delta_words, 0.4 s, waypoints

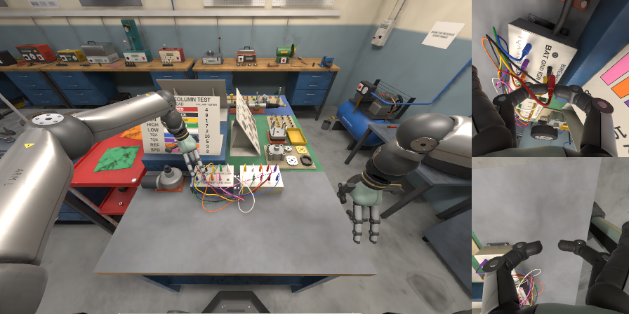R 363 487 257, 0 100 1, 0 1 -100, 22, tips 0 -21 129, 23 102 129, 0 19 131, -23 102 129. L -184 539 534, 27 96 1, -24 5 97, 6, tips 0 13 128, 23 -103 128, 0 -10 130, -23 -104 128. Base. Head 0 44. Camera 684, 0 70 72, 100 0 0

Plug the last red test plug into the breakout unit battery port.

R left 1 up 1 tipaway 0 close 1t500499499i500500500m500500500r500500500 L left 4 down 41 away 2 ccw 1 close 6t500483488i500500500m500527479r500500500 B500500500 E499500
